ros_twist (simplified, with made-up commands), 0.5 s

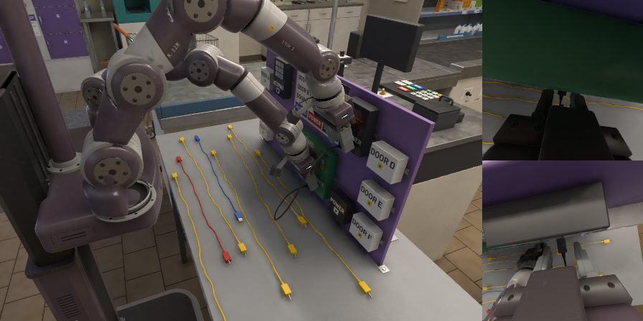R 582 -215 1153, 42 0 -91, -1 -100 0, 44. L 590 -104 948, 42 0 -91, -1 -100 0, 34. Base. Camera 107 -747 1537, 31 78 -55, 93 -37 0

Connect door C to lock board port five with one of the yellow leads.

right_twist: {linear: {x: -0.081, y: -0.067, z: 0.082}, angular: {x: -0.01, y: 0.00, z: -0.38}}
right_gripper: {position: 0.044}
left_twist: {linear: {x: -0.074, y: 0.098, z: 0.087}, angular: {x: 0.01, y: 0.09, z: 0.40}}
left_gripper: {position: 0.034}
cmd_vel: {linear: {x: 0.000, y: 0.000}, angular: {z: 0.000}}
